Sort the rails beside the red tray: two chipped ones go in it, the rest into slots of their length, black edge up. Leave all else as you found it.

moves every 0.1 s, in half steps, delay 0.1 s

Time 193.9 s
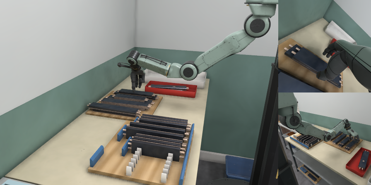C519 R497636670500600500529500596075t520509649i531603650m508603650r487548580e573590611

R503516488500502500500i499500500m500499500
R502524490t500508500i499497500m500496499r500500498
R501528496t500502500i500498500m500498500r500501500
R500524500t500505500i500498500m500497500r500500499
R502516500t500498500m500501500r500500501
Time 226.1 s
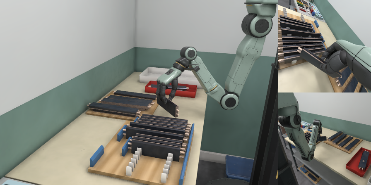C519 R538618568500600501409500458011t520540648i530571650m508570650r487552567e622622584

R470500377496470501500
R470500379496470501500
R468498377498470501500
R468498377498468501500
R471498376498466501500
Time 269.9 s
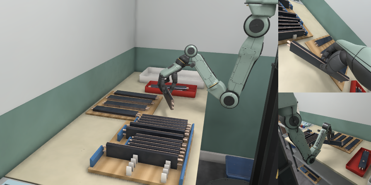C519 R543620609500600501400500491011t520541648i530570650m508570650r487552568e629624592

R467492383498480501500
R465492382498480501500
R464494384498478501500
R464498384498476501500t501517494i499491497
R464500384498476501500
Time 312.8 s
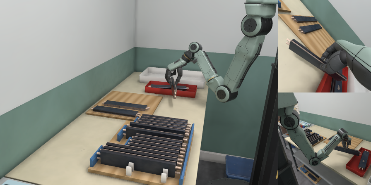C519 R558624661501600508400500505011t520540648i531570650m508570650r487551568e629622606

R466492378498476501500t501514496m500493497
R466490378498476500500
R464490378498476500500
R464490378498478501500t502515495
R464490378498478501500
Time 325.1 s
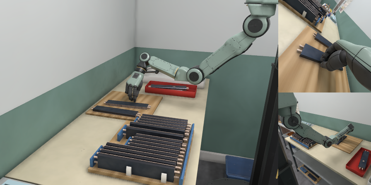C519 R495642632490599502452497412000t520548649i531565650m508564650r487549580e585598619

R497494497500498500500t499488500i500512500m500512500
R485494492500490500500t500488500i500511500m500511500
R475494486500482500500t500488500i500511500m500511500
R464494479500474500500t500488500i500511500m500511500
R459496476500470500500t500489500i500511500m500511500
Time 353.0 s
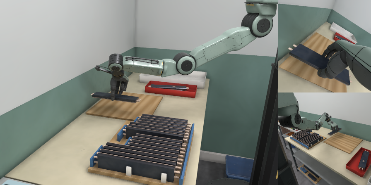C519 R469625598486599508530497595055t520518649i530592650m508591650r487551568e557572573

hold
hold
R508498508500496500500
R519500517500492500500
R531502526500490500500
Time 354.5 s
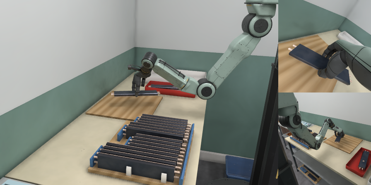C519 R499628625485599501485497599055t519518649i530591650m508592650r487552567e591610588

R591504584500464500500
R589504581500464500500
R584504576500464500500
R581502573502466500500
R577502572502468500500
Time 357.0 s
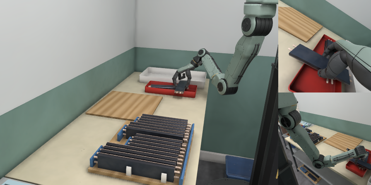C519 R578638696493599486404497529055t519518649i530591650m508592650r487552567e635617624

hold
hold
R502500499t501509499i500495499m500495499
R504500499t501500500i500499500m500499500
R504498499504500501500t500499500i500501500m500501500
R502496499510500502500
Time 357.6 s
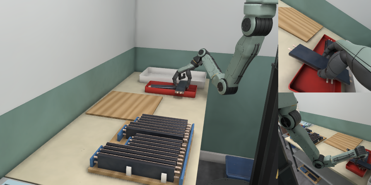C519 R578638696493599486404497528057t520516649i530592650m508592650r487552567e635617624

R503496497515500514500t499500500i500501500m500501500
R507496496520500528500i500502500m500501500
R514500493520502536500t500496500i500506500m500505500r500500501
R516500494520502538500m500506500r500498505
R509500496513502524500t501498500r500497508
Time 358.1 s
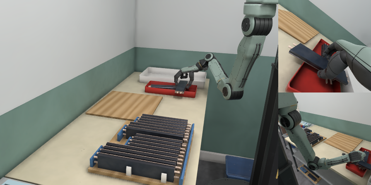C519 R580638696471596502408472526064t519514649i530597650m508596650r487552568e640621614

Rt500501500m500502500r500497508
R498502500500500502500r500499506
Rt500501500r500500504
hold
R502500499501500502500t500502500i500498500m500498500r500500502
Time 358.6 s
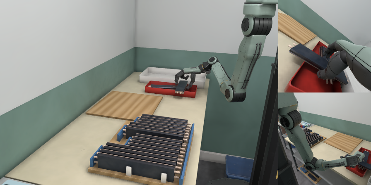C519 R580638696464593506410464526066t519513649i530599650m508599650r487549578e642622609

R511502497509502514500t500505500i500495500m500494500
R520506495516504529500t500509500i500492500m500491500
R524512494516504537500t500510500i500490500m500494500
R520514493513502538500t500504500i500495500m500494500
R514516495510500535500t500503500i500496500m500496500
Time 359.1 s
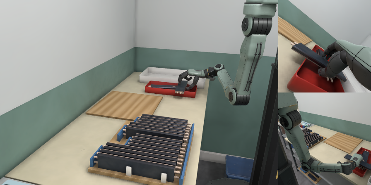C519 R583639695445582516421443523048t519523649i530589650m508591650r487549580e645624600

R506516499509500531500t500500499i500499500m500498500
R495514503506500526500t501508499i500495500m500496499r500500498
R489510503504500519500t500501500i500499500m500499500r500499500
R487504503504500509500t500503500i500498500m500497499r500500499
R489496503t499498501i500502500m500501500r500500501
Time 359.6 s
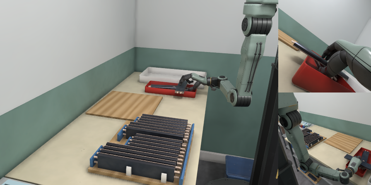C519 R583641695427565521437424518039t520527648i530585650m508586650r487548579e646625597

R493478502
R496460501t500499500
R494452501
R489454502
R485460504499500498500
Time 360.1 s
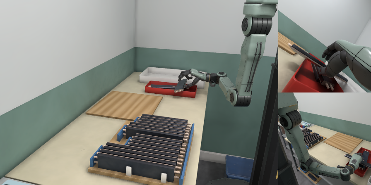C519 R580634696427564522438424518043t519525649i530587650m508587650r487548580e645625597

R480468505496500491500
R476482506492500473500
R474492506488500458500t500501500
R476496506486500449500
R475498508485500445500
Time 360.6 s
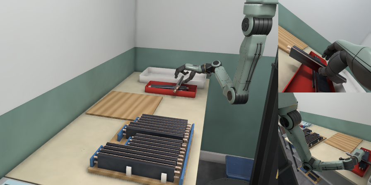C519 R575628697445582516421443523043t519525649i530587650m508587650r487548580e644624603

R473500510485500443500
R469502509483500442500
R469504509485500443500
R478502507490500458500
R487498503495500478500
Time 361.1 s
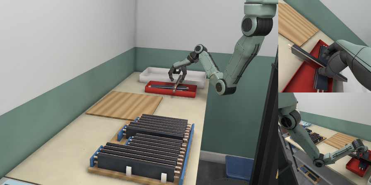C519 R569629699494600502404494528042t519526649i530587650m508587650r487548580e632617623

R496498501
R500498500500500500500
hold
hold
hold
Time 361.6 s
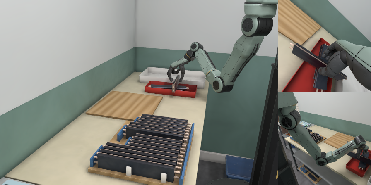C519 R568629699500600500404500528042t519526649i530587650m508587650r487548580e628614627

R500500500
hold
hold
hold
R505498497t500503500i500496500m500497500
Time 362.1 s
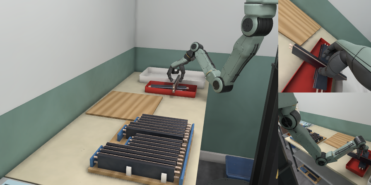C519 R568629699500600500404500528042t519526649i530587650m508587650r487548580e628615627

R511496497t500507500i500493500m500493500
R509496498500498500500t500510500i500490500m500490500
Rt500511500i500489500m500489500
Rt500510500i500489500m500489500
Rt500508500i500495500m500495500
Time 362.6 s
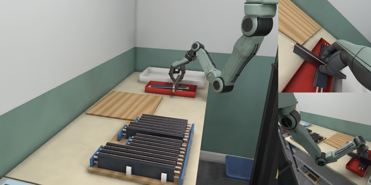C519 R570629699500600500404500527019t520537649i530575650m508575650r487548580e629615627

Rt500503500i500495500m500496500
Rt501508497i499495498m500496498r500500499
Rt502518493i498490496m500491495r500500496
Rt502521492i498490496m499490495
Rt502519493m499492496r500500496
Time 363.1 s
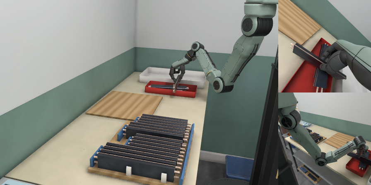C519 R570629699500600500404500527011t520541648i530571650m508571649r487548577e629615627

Rt502521493i499488496m499490496r500500497
R500494500r500500497
R500488498m500489496r500501497
R497484489500498500500r500501497
R494484474500494500500t502520493i498489496m499490495r500501497
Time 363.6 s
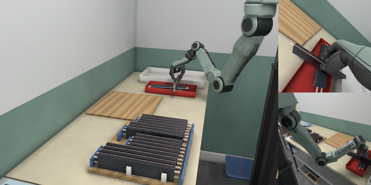C519 R570627698500600500404500527010t520541648i531570650m508571650r487549572e628615627

R487486452500490502500t502519494i498490497m499491496r500501497
R482488430501484504500t502518494i498491497r500501497
R476490406501478504500t502517494r500501498
R471492390501474504500r500502498
R469494383501474504500t502516495m499492497
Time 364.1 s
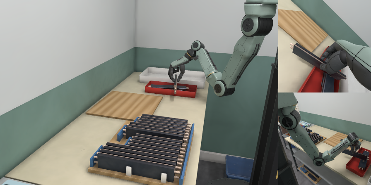C519 R564624680497600501401497512011t520541648i531570650m508571650r487551568e629617620

R469494381501472504500
R469492381499472504500
R470492379499472504500
R470492379501472504500
R469490381501472504500i498492497
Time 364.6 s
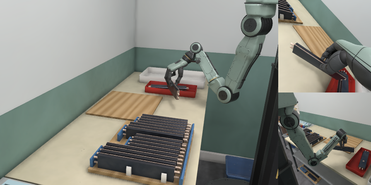C519 R556622647493600502401493486011t520540648i531570650m508570650r486552567e630622605

R469490381499472504500
R467490381500472502500
R467488381501472502500
R467488381501472502500
R467490381500472500500
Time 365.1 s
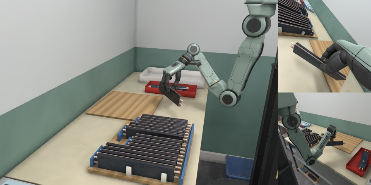C519 R547619614490599503409492460011t520541648i530570650m508570650r486552567e630624596

R467488381500472500500
R467488381500472500500
R467490381500472500500
R466490378500472500500
R465492380500474498500
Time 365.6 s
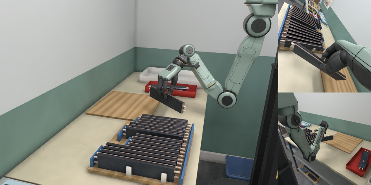C519 R538617581491600503422494437011t520541648i530570650m508570650r486552567e623623591

R467494381499472498500
R467498381499472498500
R465500380499472496500
R465502380499472496500
R466502378499474498500
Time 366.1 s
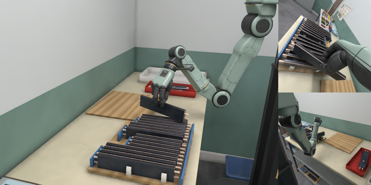C519 R530616551494600502439498421011t520541648i530570650m508570650r486552567e610619582

R466502378499474498500
R465502380499472496500
R466502387497474495500
R471502400497478495500
R477502418497482497500
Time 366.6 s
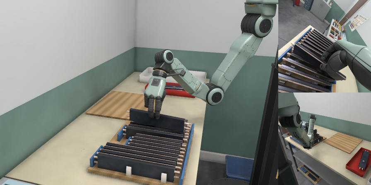C519 R520618516499600501463501407011t520541648i530571650m508570650r486552567e595610569

R485500445498486500500
R490498467498492501500
hold
R499498498
hold
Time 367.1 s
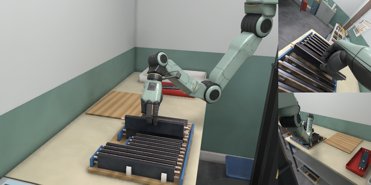C519 R517618505500600500472500404011t520541648i530571650m508570650r486552567e589605562

hold
R499524498498498501500t501516495i499491497m500492496
R499548496497496503500
R502548499
R502530499
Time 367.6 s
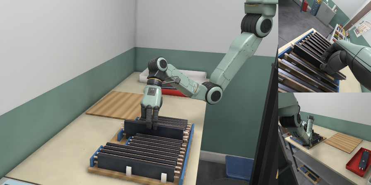C519 R517625504498600499473499404011t520540648i531570650m508570650r486552567e591607563

R500522500500500502500
R500518500
R500510500
R500506500
hold
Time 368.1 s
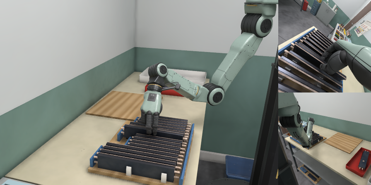C519 R517630504498600499473498404011t520540648i531570650m508570650r486552567e594609564

hold
hold
R500500500t500508498i499496499m500496498
R500502500t499500500i500499500m500499500
Rt500499500i500501500m500501500
R502498500
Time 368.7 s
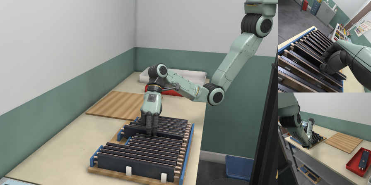C519 R517631504497600499473498404013t520539649i531571650m508571650r486552567e594609564

R502488500t500499500i500501500m500501500
R500476500i500501500m500501500
R500462500t500495500i500506500m500506500r500498504
R500454500t500492500i500509500m500509500r500498506
R500448500t500489500i500511500m500511500r500499506
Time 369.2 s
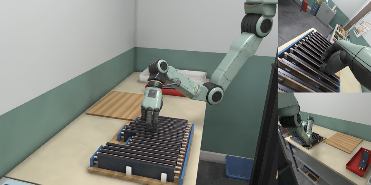C519 R517624504497600499473498404020t519536648i531575650m508575650r487551569e593608564

R501444502t500488500i500511500m500511500r500499507
R509440506500500502500t500488500i500511500m500511500r500499506
R519440513497500505500t500488500i500511500m500511500r500498505
R532444520494500509500t500489500i500511500m500511500r500499503
R541448526491500512500t500489500i500511500m500511500
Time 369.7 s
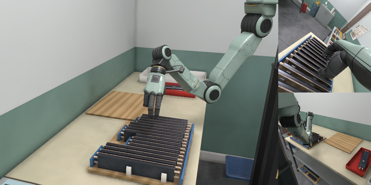C519 R520608506494600497473495404056t519518649i531593650m508593650r487549579e589605563

R543456527491500512500t500492500i500509500m500509500
R539464526493500511500i500505500m500505500
R528476519496500507500
R518488511497500503500
hold
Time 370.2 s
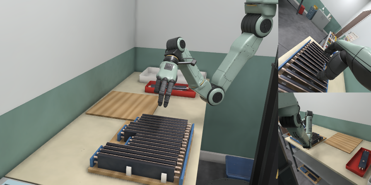C519 R529598512483598490474486404075t519509649i531603650m508603650r487548580e595610567

hold
hold
hold
hold
hold
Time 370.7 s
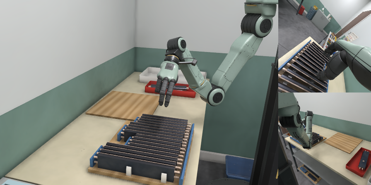C519 R530598512483598490474486404075t519509649i531603650m508603650r487548580e595610567

hold
hold
hold
hold
hold
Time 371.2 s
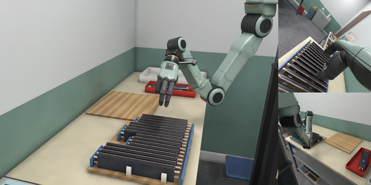C519 R530598512484598490474486404075t519509649i531603650m508603650r487548580e595610567

done
